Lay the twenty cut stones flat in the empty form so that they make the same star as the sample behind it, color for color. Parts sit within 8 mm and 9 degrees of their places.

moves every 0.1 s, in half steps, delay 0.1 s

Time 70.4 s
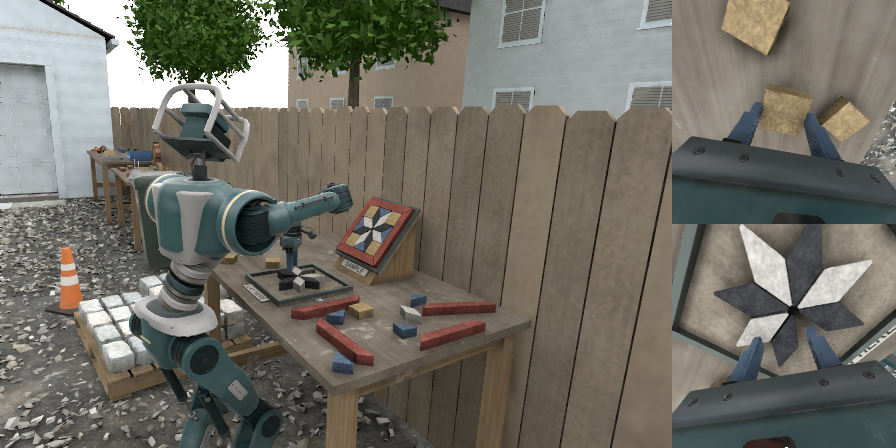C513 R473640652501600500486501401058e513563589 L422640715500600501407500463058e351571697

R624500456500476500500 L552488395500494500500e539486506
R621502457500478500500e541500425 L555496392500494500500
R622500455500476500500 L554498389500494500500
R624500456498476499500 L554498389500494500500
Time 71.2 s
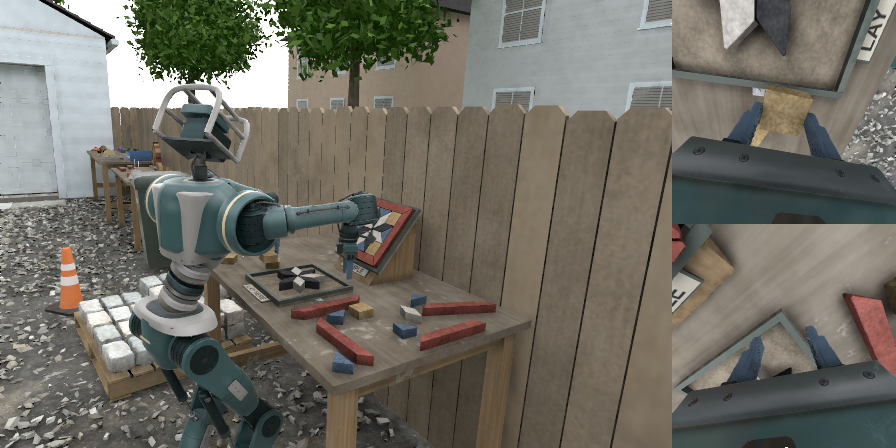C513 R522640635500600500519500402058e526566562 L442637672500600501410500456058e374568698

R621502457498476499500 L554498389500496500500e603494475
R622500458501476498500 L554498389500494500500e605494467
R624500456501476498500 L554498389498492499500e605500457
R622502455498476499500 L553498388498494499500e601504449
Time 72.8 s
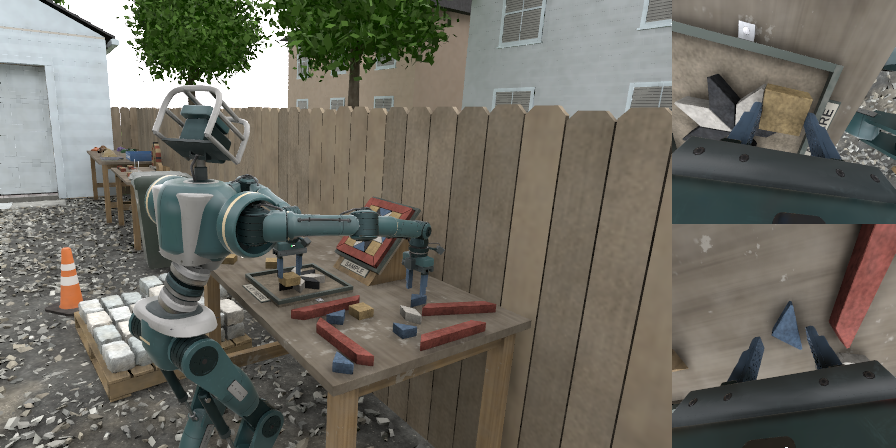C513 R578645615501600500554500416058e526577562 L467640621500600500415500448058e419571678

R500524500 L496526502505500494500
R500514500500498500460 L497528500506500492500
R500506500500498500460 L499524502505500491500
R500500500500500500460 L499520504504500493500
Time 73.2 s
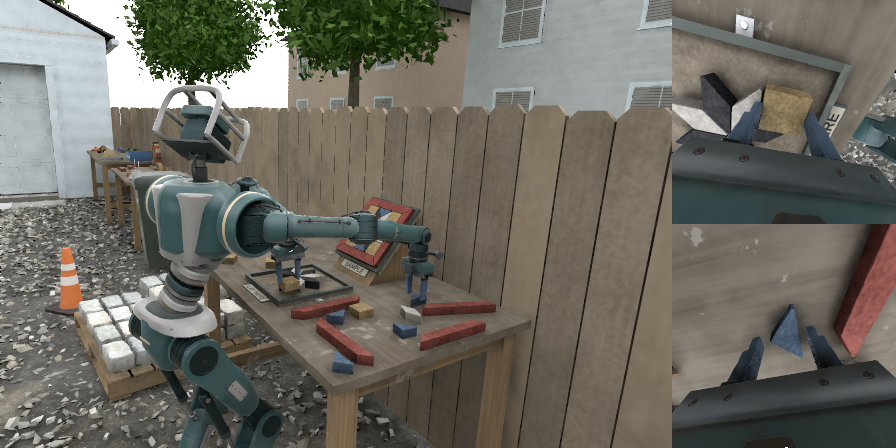C513 R578650615500600500556500417053e526579563 L466645621505600503415506447058e419573678

R499498502500500500460 L501514506
R499498502500500500460 L500508503501500498500
L502506501
hold
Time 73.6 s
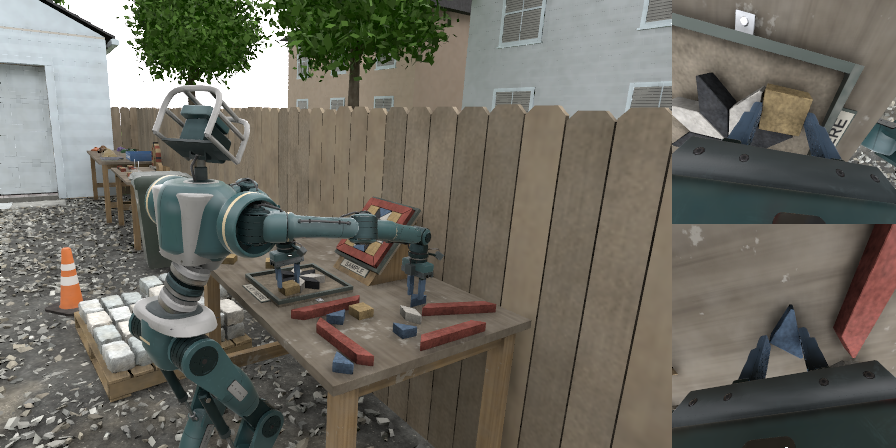C513 R578650615500600500556500417040e526579563 L466648622508600504416509447058e419574678

L500500500
hold
hold
R500500500500500500504 L500502500500500500510
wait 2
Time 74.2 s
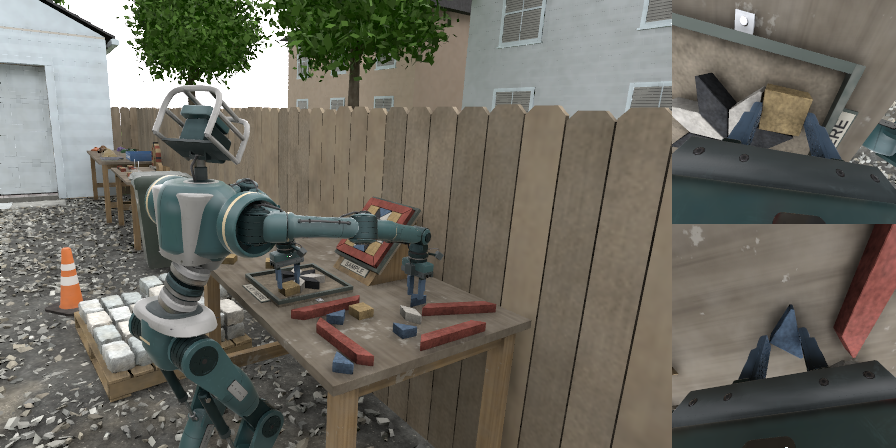C513 R578650615500600500556500417040e526579563 L466649622508600504416509447065e419574678

hold
R500484500 L497488503
R500460500 L497468510500502500500
R481440505 L487462535499506502508
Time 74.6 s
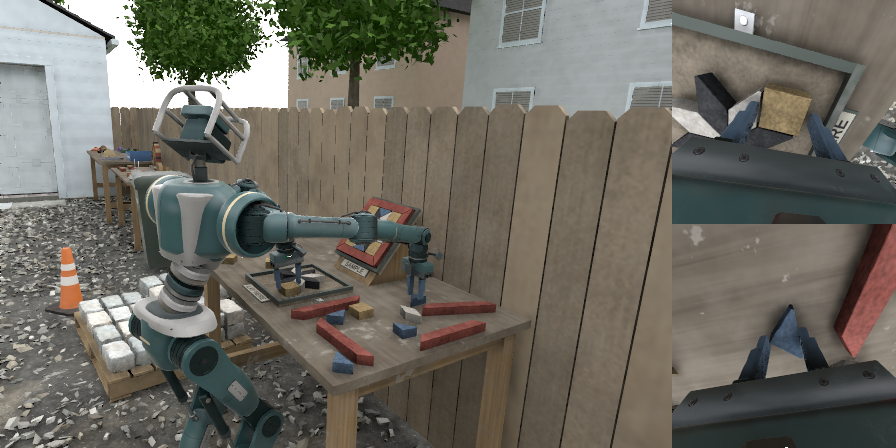C513 R578649616500600500556500417040e526579563 L466648622508600504416509447068e419573679

R443434510 L475472572499512502500
R406446517 L467484597497516503500
R381472519502502501500 L465494606497518503500
R370492520 L465498606499520504500
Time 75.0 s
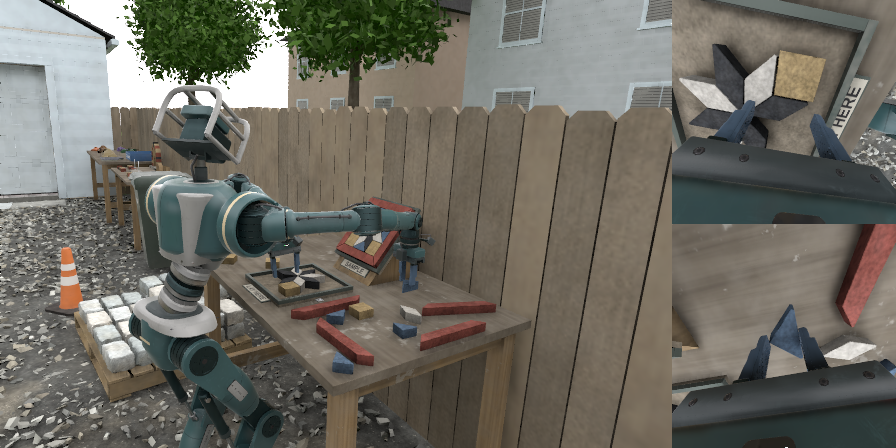C513 R567636617501600500556500417040e528570554 L462642635507600503412507454076e407570687

R366500522 L465500606499518504500
R364500524499502502500e498482499 L464500607500518503500e422494526
R364500524e497482510 L464502607500518503500e425494522
R366498522e496486520 L465500606499518504500e429498517
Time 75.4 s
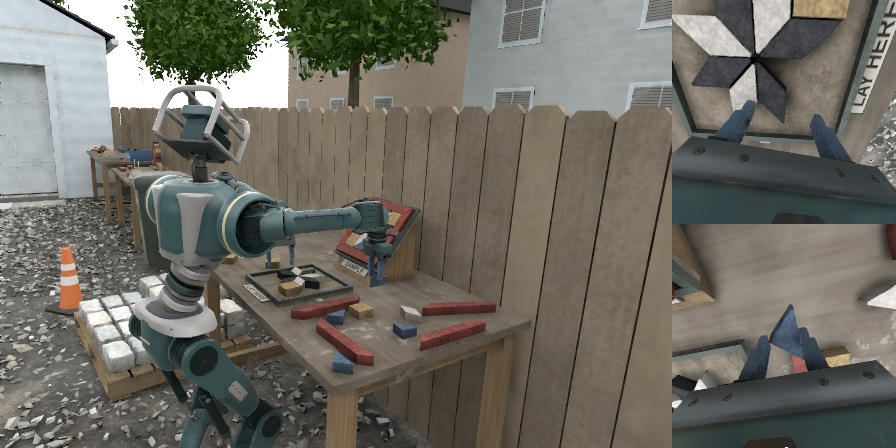C513 R536635622501600500555500416040e528565549 L453642661505600501405505468076e385569696

R364500521500502503500e496490530 L465500606499518504500e437502511
R364500524e493490543 L465500606500520503500e441502509
R364500524e490490556 L464502607500520503500e448502504
R374500521e486490561 L466506599500518503500
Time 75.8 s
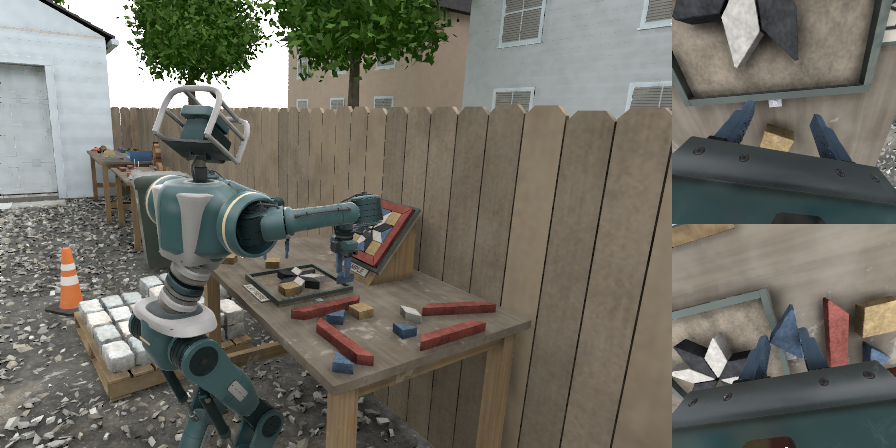C513 R507635627501600501554500416040e526563558 L446642684502600500402502481076e372569698

R391504517499502502500 L471512582500514503500
R419508514 L480516559500510503500
R447512508 L488520534500506503500
R473510504 L495516516
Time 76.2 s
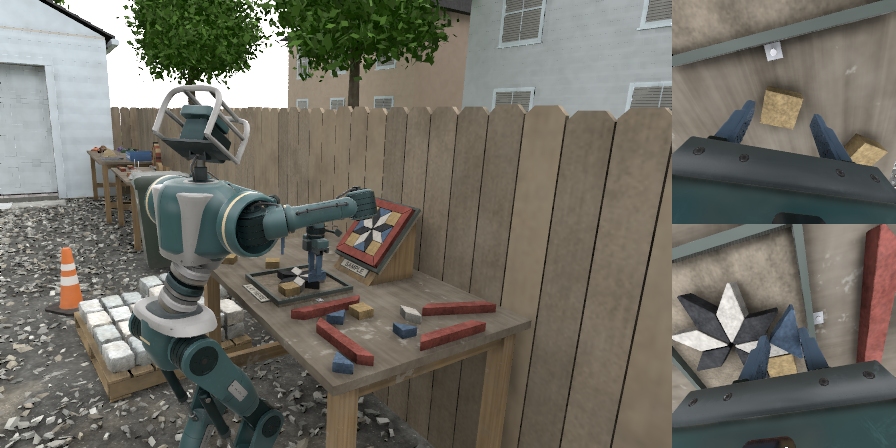C513 R486637630501600500553499415040e523562568 L441645699500600499400500490076e368571699

R489506501
hold
hold
hold
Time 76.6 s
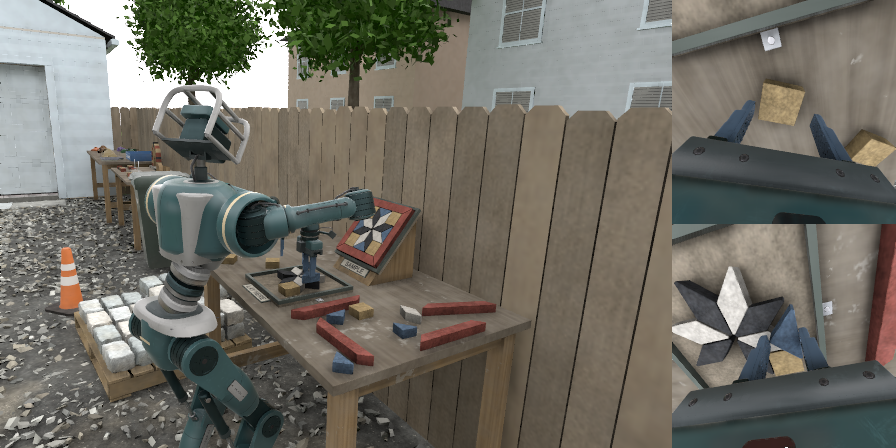C513 R484638630500600500553500415040e523563569 L441646701500600499400500491076e368572699

R501506498504500501490 L506514499
R501514498507500501500 L511528499501498498500
R501524498512500504500 L508530499
R503528497517500511500 L503522500500500500460
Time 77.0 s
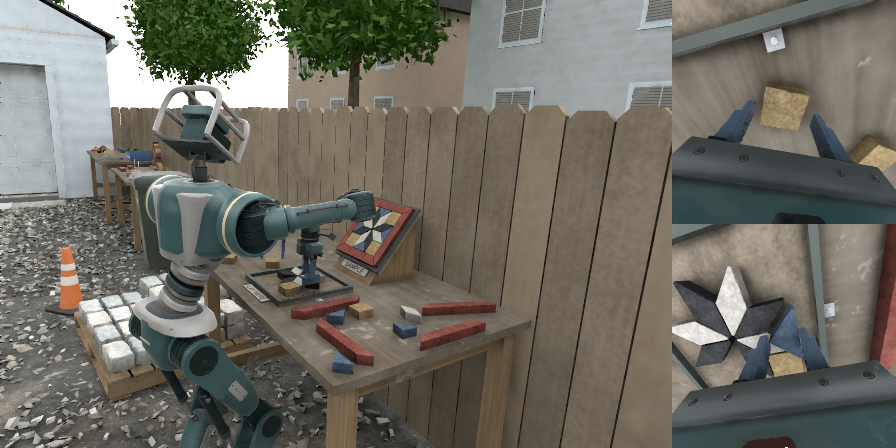C513 R484641630499600505553505415040e524565567 L442650700500600500400500490076e370574699

R501528496518500512500 L500510500500500500460
R501524498515500510500 L500504500500500500460
R499516502511500506500 L500500500500500500460
R499510502506500505500 L500500500500500500460
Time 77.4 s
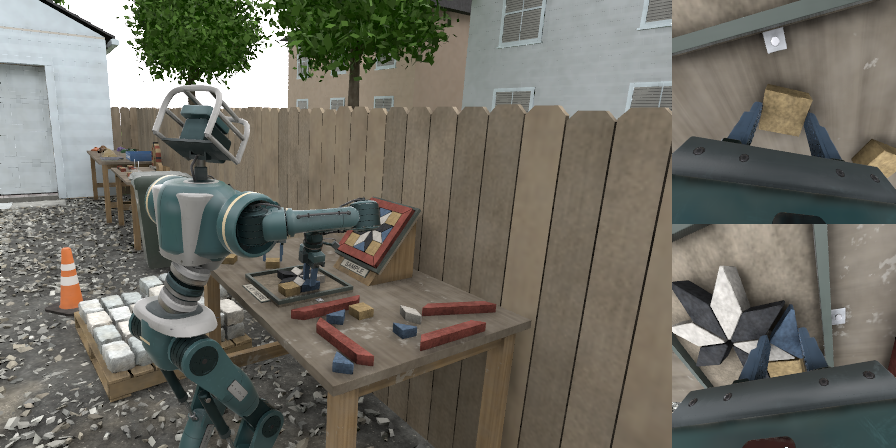C513 R484646630492598516552518417040e527570560 L442652700500600500400500490058e370574699

R499506502 L500500500500500500490
R500506500 L500500500500500500490
L499500502500500500490
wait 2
L500500500
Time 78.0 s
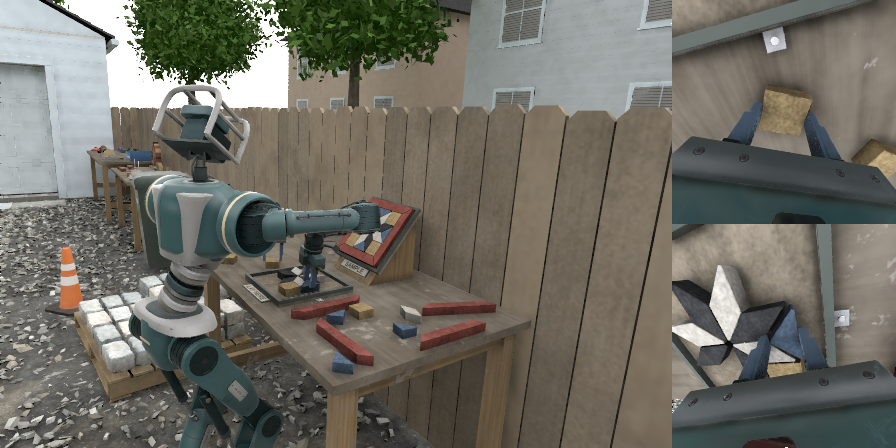C513 R484647630490598517552520417040e527571559 L442652701500600500400500490057e370574699

hold
hold
R500504500500500500510 L500500500500500500504
hold
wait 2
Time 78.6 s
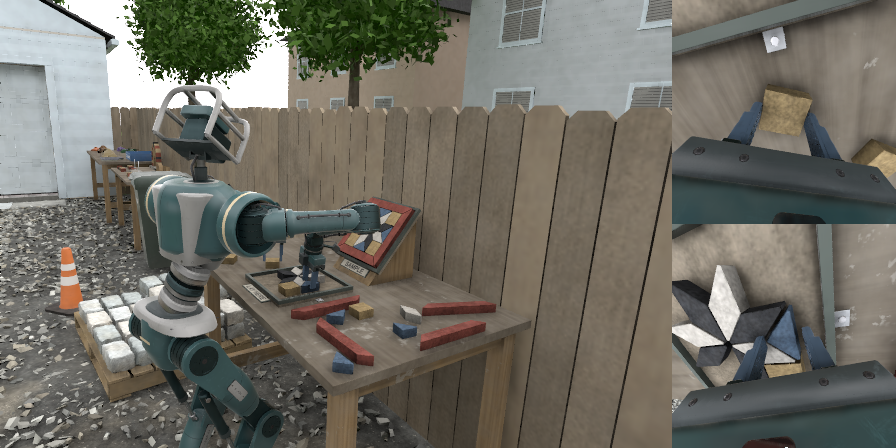C513 R484647630490598517552520417050e527571559 L442652701500600500400500490058e370574699

R505488497500502500500 L500492500
R516466493500506500500 L500478500
R543458479498516499509e505470455 L503460497
R578470458495530496500 L505448494500498500500
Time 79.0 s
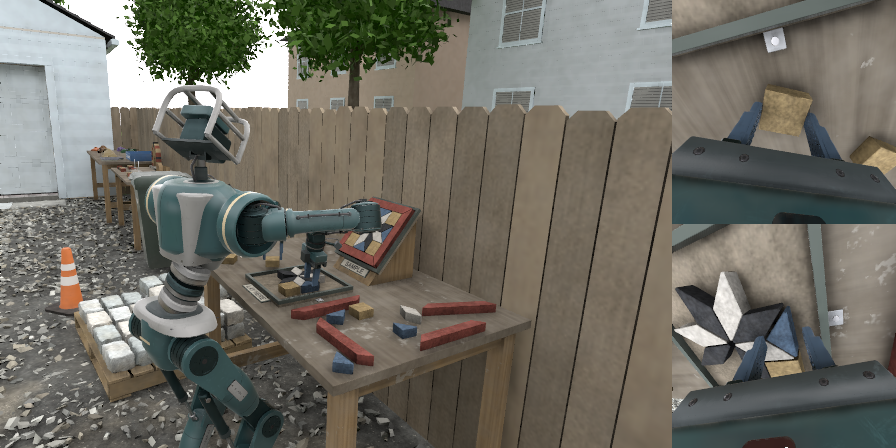C513 R489642628492598517548519414055e527568554 L442648700500600500400500490058e370573699

R604488443493540496500 L516444487500494500500
R613498435494544498500 L532450477500490500500
R613500435494544498500 L546464466500484500500
R612502436491544498500 L554480459500480500500
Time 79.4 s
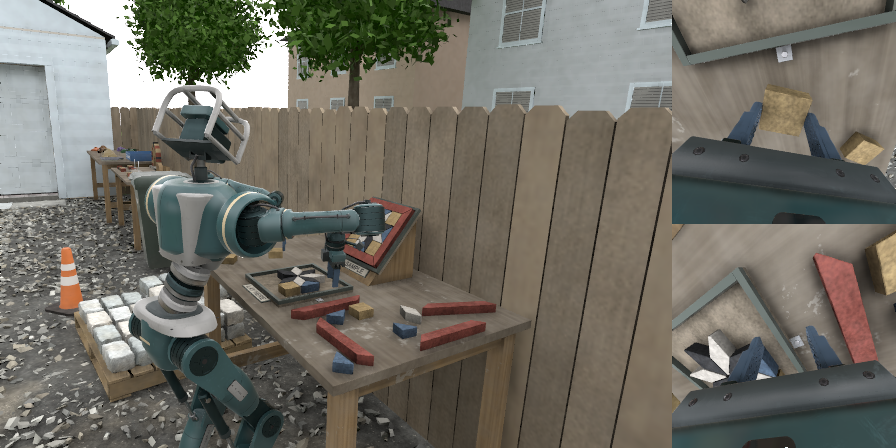C513 R511640615498599515519515403059e528568535 L448638696500600500402500483058e374569698

R613502437491544498500e491500441 L558490457500480500500
R613502437493544499500 L560496456500480500500
R612500436493544499500 L559498453498480499500e564494485
R610502435492542501500 L558498454498480499500
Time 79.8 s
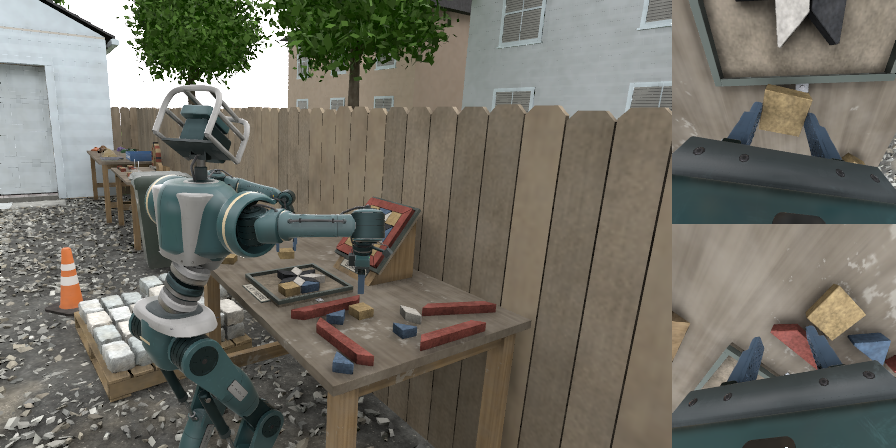C513 R535640602502600509487509401059e526569524 L460637686500600499405500468058e387568696

R609500436492542501500 L558498457500478500500
R609500436493544502500 L560500456500478500500
R602504441493540502500 L555502457500480500500
R589510448494534501500e502500507 L548504464500484500500
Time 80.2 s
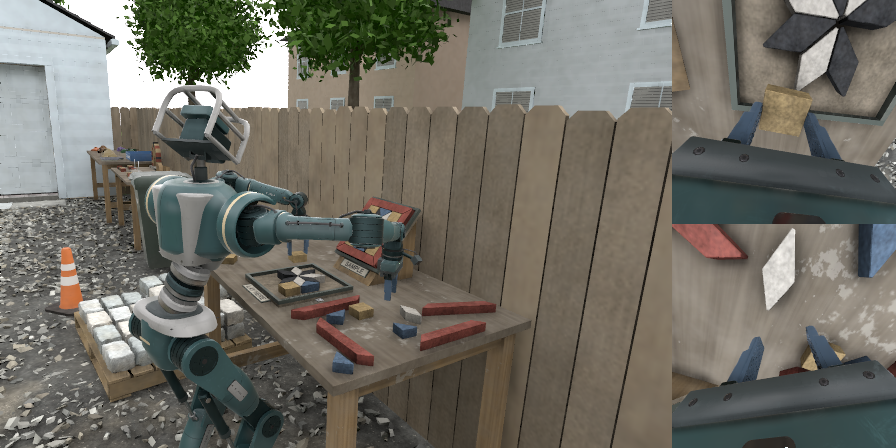C513 R558641588501600504457504410059e525570520 L473637677500600500412500453058e400568691

R563516464496526499500 L534508474500488500500
R538520479497516500500 L520510485498492499500
R516518490 L509508492
R504508498
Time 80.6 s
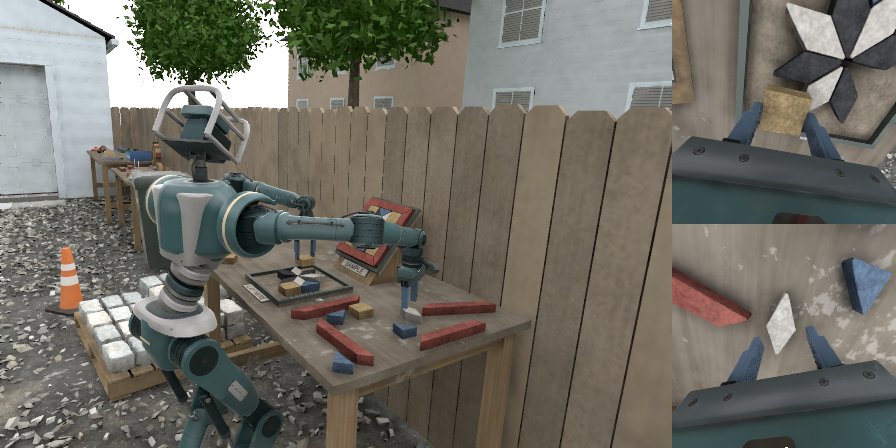C513 R568644583501600501445501416059e526571522 L478639673500600499415500448058e405570688

hold
hold
hold
R500512503 L504506501502500501490
R503524505 L507514501502500504500
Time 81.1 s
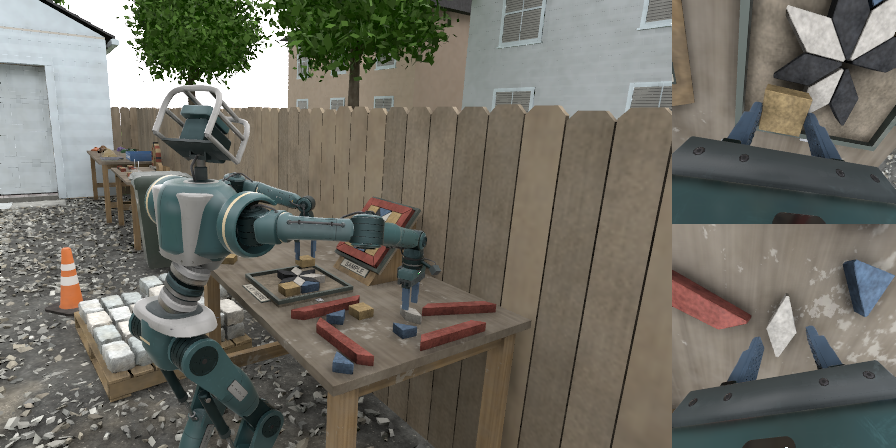C513 R568645583501600501446502416059e526571523 L478640673500600499415500448058e406570688

R503526503 L506522499498500506500
R502520501498500499460 L501526498495500509500
R500510500498500499460 L500528497495500509500
R500504500500500500460 L500524497496500507500
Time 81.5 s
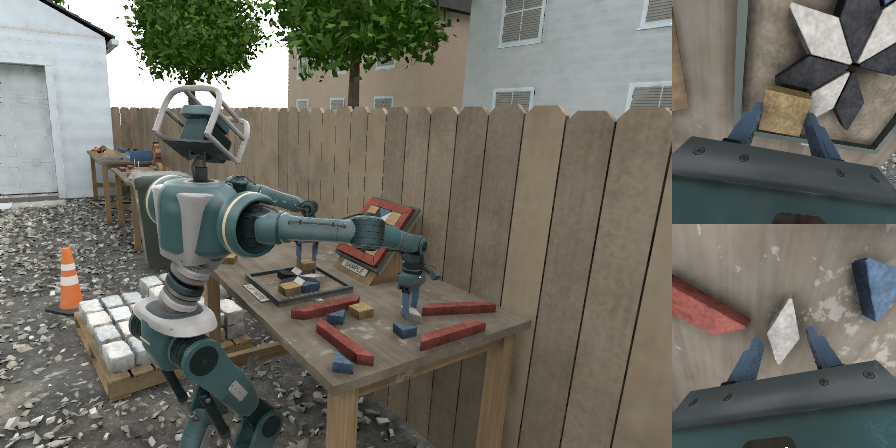C513 R568649584501600501446501416052e526573525 L479645673495600497415494448058e410574686

R500500500500500500460 L500518497496500505500
R500498500501500498460 L500510497
L501506498499500502500
L500504500
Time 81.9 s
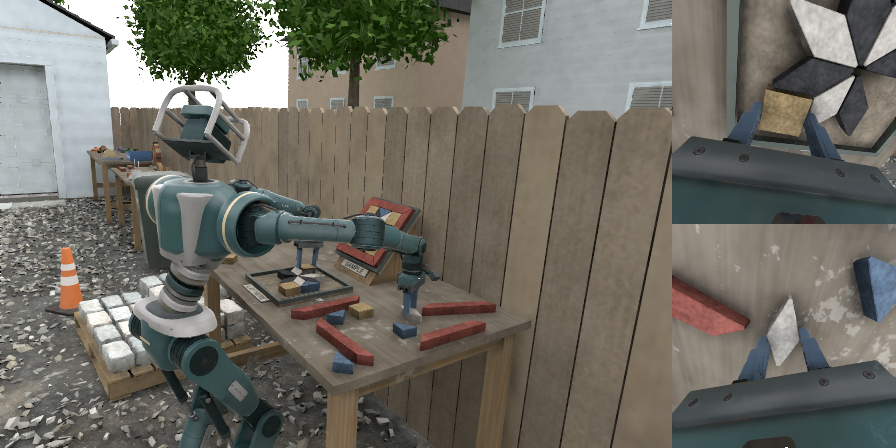C513 R568650584502600501446502416040e526573524 L479648673492600495415491448058e411576685

hold
hold
hold
R500500500500500500504 L500502500500500500510
hold
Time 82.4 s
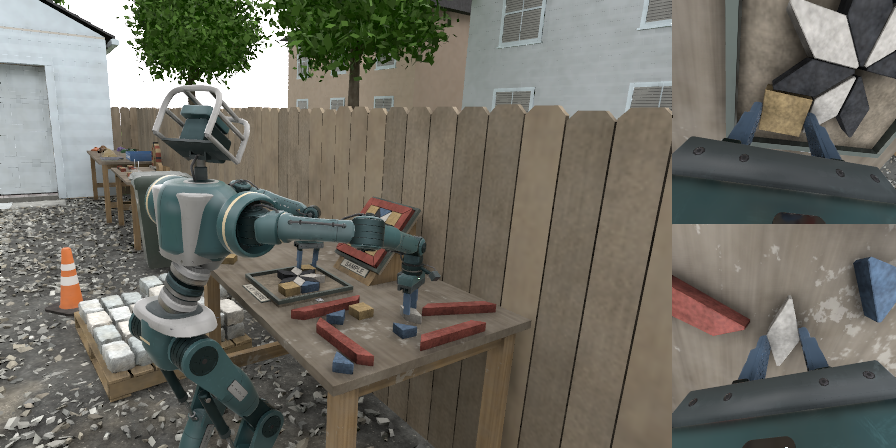C513 R568650584502600501446502416040e526573524 L479649673492600495415491448058e411576685

hold
hold
R500496500 L498496499
R500474500 L496482502
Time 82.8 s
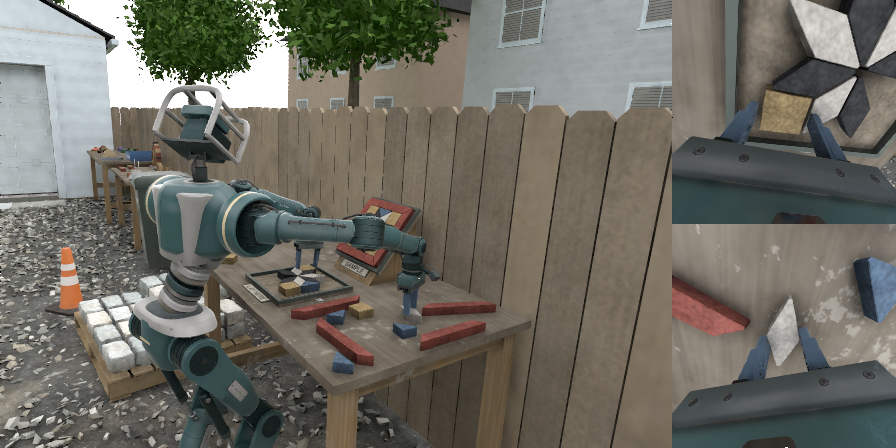C513 R568650584502600501446502416040e526573524 L479649672492600495415491448068e411576685

R495450503 L488468505500502500508
R473436517500492500500 L463466516501508498500
R446436531500484500500 L438474529501514498500
R418456547500476500500 L422486535501516498500
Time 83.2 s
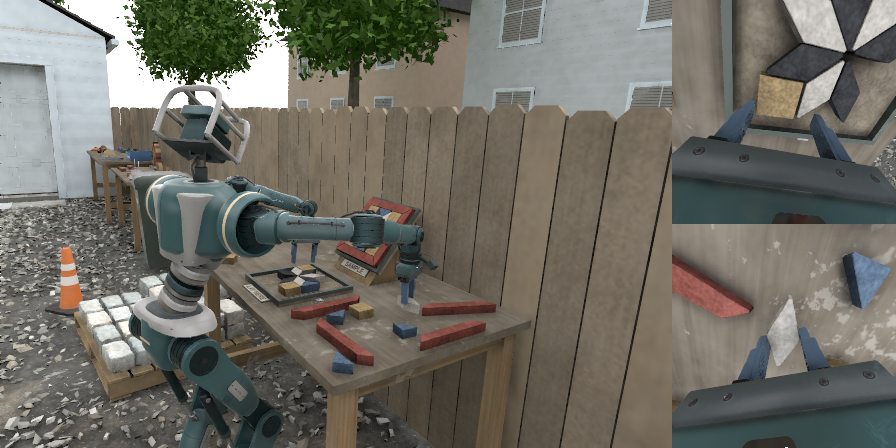C513 R563638587502600501451502413040e525569522 L472643676492600496412492453076e403572689

R399480557500470500500e501484508 L418494537501516498500
R390496562499468502500e505484525 L418500537501518498500e416486530
R388498564500468503500e508486535 L417500538501518498500e416486524
R390498562500468503500 L417500535501518498500
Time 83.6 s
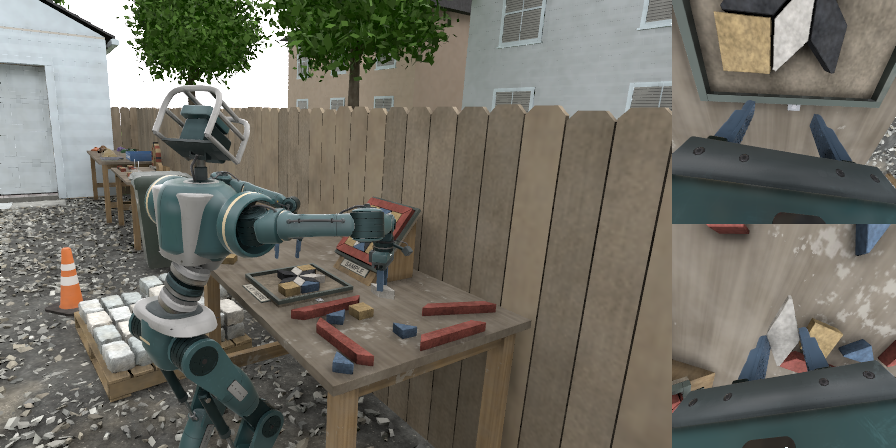C513 R540636599502600501472502404040e526566526 L454642684494600498407494464076e386569696

R391498561500468500500 L417500535501516498500
R390498562500468500500 L417500538501516498500
R390498562500468500500 L417500538501518498500
R390500562499468502500e501486584 L417500535501518498500
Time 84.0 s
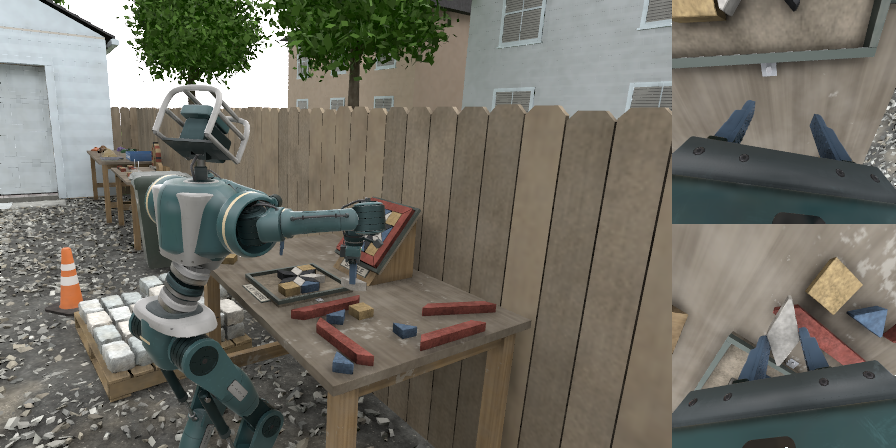C513 R517635612502600501495501400040e528565539 L437642691496600500403496477076e366569699

R390498562502468501500e495486591 L417500535501516498500
R391498561502468501500e488488596 L417500535501516498500
R391498561500468500500e483492600 L417500535501518498500
R391498561500468500500e474494605 L417500535500518497500
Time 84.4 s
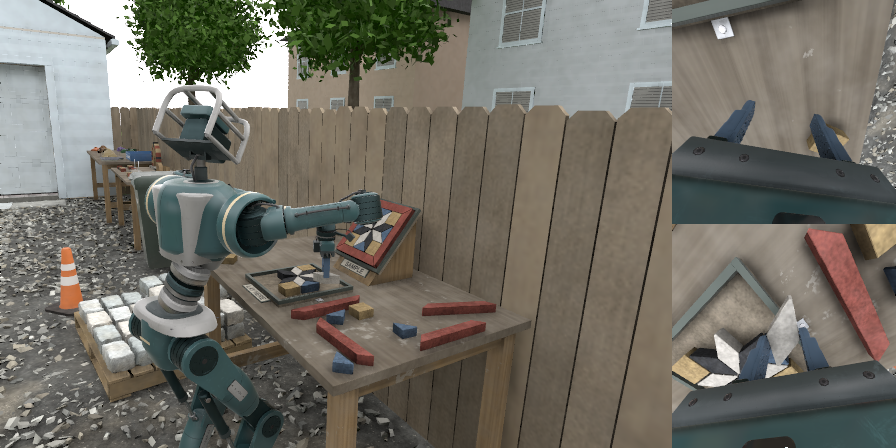C513 R493636625502600501519501402040e526562560 L419642699498600501401498489076e347570696

R390498562502468501500e464498607 L416500537498516499500
R391500561500468503500e456500604 L416502537500516500500
R392500559500468500500 L420504535501518498500
R404502554500472500500 L430510528501516498500
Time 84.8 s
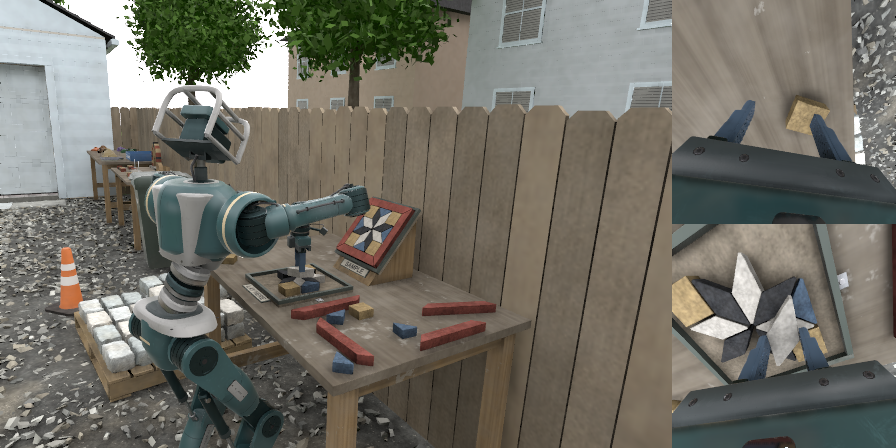C513 R470636638502600501542500409040e517562583 L402642706499600501400499502076e330572689

R419504545500476500500 L444514524500512500500
R448510529502484501500 L465518515500506500500
R470512517502490501500 L484518507500502500500
R486506507 L494510501
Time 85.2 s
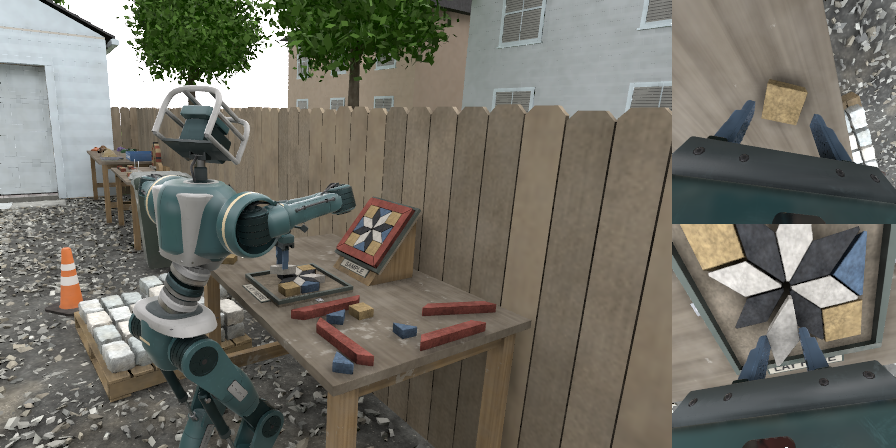C513 R457638645501600501553500415040e509564594 L393646710500600501400500508076e324574686

hold
L500500500500500500500
hold
R500500500500500500490 L502502501
R500506500500500497500 L504514501
